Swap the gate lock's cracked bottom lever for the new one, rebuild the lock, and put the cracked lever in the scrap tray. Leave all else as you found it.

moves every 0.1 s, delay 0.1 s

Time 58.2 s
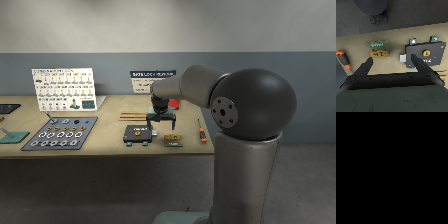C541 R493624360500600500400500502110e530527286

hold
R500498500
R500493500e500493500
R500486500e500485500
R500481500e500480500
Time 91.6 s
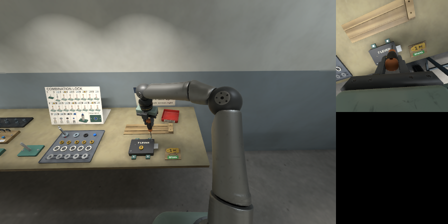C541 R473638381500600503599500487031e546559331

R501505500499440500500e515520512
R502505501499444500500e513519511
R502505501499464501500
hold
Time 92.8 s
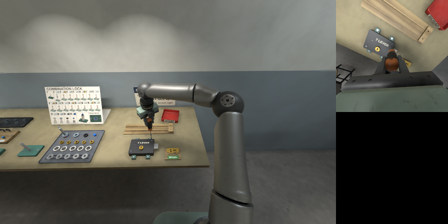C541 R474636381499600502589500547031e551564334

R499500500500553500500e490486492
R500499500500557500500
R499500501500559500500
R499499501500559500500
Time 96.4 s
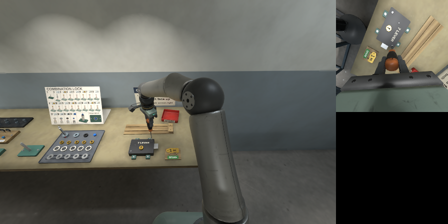C541 R474638382499600498423501564031e523545315

R500505501500439501500e515508512
R499505501500440500500e515509512
R499505501500440501500
R499505501500439501500
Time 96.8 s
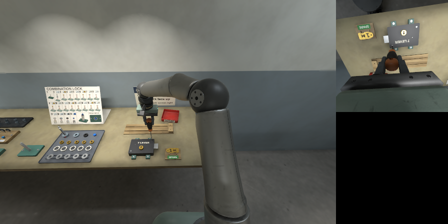C541 R474638382501600498402501479031e529547320

R499505501500440501500
R499505501500440501500
R499505500500440501500
R499505500500440501500e517510511
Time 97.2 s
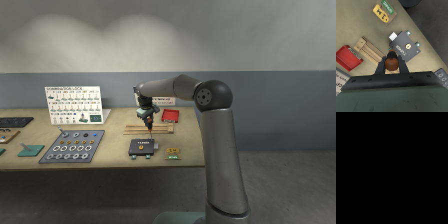C541 R473638382503600499455501411031e533550323

R499505500500440501500e518512512
R500505500499439501500e518512512
R500505500499439501500
R500505500499440501500
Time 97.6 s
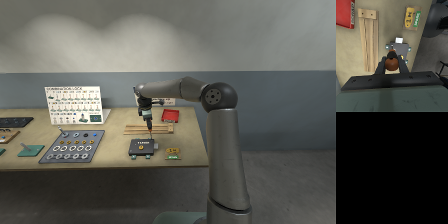C541 R473638382503600501532500405031e538553326

R500505500499440501500
R500505499500439501500
R501505500499439501500e519518512
R501505500499440501500e518521514
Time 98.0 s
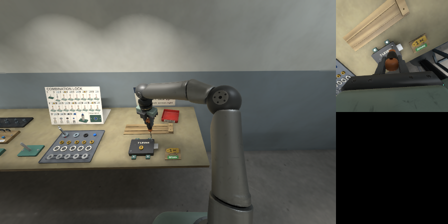C541 R473638381501600503594500466031e544558330

R501505500499440500500e516521513
R501505500500440500500
R501505501499444501500
R502505501499465501500
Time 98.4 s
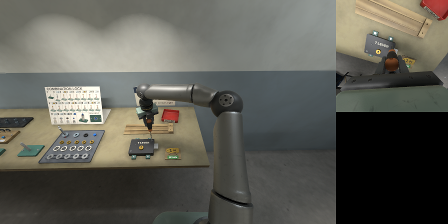C541 R473638381499600503586499551031e551565334

R501505501500487500500
R500505500500497500500
hold
R501504501
R500499501500502500500
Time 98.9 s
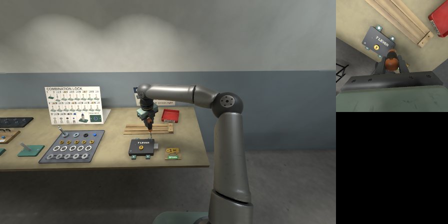C541 R473638381498600502574500568031e552567336

R500494501500506501500
R500493500500517501500
R500496500500529500500e496492496
R500500501500542500500
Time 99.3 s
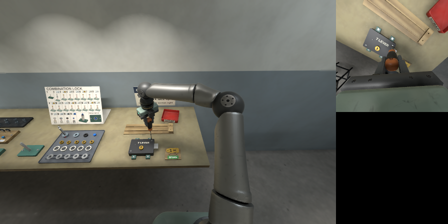C541 R473636381498600502585501552031e551565334

R500501501500553500500
R499500500500558500500
R499499500500559500500e486486491
R500499500500558500500
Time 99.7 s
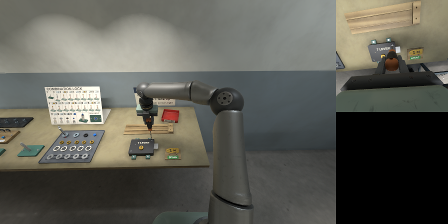C541 R473636381500600503597501475031e546558330

R500500501500558500500
R499500501500559500500
R500500501500559500500
R501499500500558500500e487493493
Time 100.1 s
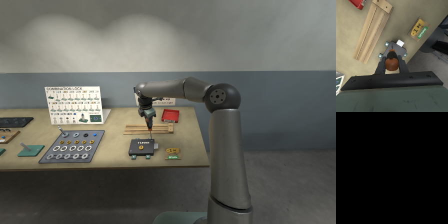C541 R473636382502600502551501414031e541554326

R501499500499558500500
R501500501499558500500
R500500500500559500500
R500500500500559500500
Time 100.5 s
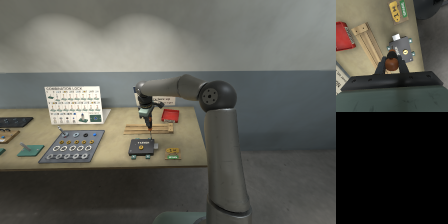C541 R473636382502600499454500411031e533549322

R501500500500558500500e490494493
R501500500500558500500
R501500500500558500500
R500500500500559500500
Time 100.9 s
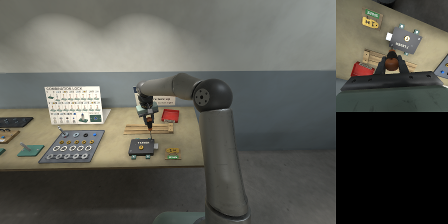C541 R474636382500600498405500469031e530547319

R500500499500559500500
R501500499499558500500
R501499500500558500500e492495493
R500500500500559500500
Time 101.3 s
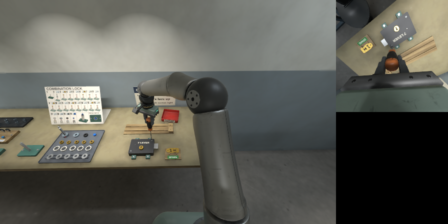C541 R474636382498600498416500555031e525544315

R500500499500559500500
R499499499500559500500
R500500499500558500500
R500500499500558500500
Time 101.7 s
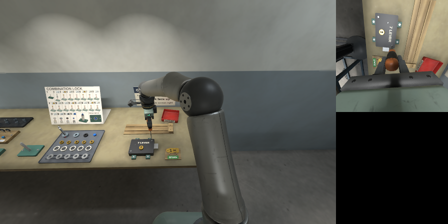C541 R474636381497600499491500600031e520542311

R499500500500556500500
R499505500500543500500
R500510500500523500500
R501507500500488500500e505503506
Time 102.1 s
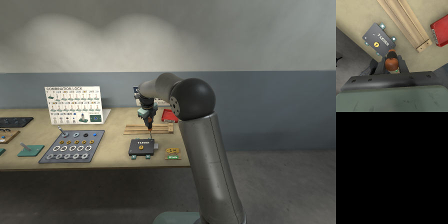C541 R474637381497600502565501576031e514541308

R501505500500457500500e513503510
R501505501500443500500e514504512
R500505501500440500500e513505512
R500505501500440500500e513506512
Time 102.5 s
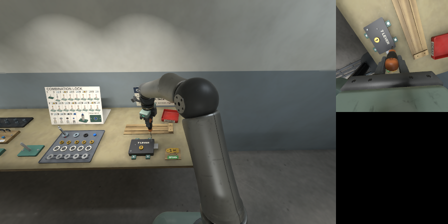C541 R474638381497600500524500597031e518542310

R501505501500440500500
R501505501501440500500
R500505501501439500500
R500505502500439500500
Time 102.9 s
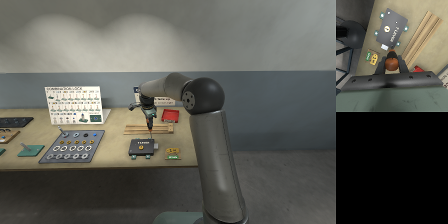C541 R474637381498600498431500572031e524545316

R500505502500440500500
R500505501500440501500e515508512
R500505501501439501500e516508512
R499505501500440501500
